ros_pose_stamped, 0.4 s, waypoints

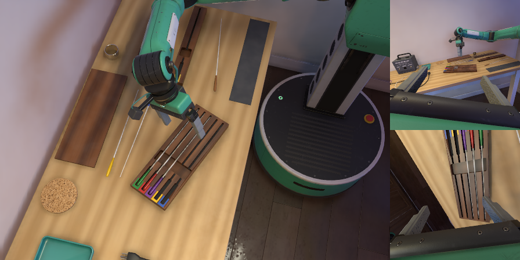R 535 -518 150, 15 39 -91, -32 -85 -42, 110. L 662 43 307, -17 -98 -7, -93 18 -33, 110. Camera 1016 -390 1132, -44 -9 -90, -25 97 3
right_pose: {position: {x: 0.5355, y: -0.5183, z: 0.1505}, orientation: {x: -0.962, y: 0.173, z: -0.039, w: 0.210}}
right_gripper: {position: 0.1099}
left_pose: {position: {x: 0.6622, y: 0.0431, z: 0.3071}, orientation: {x: 0.372, y: -0.631, z: 0.520, w: 0.440}}
left_gripper: {position: 0.1100}

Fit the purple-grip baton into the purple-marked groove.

finished: true
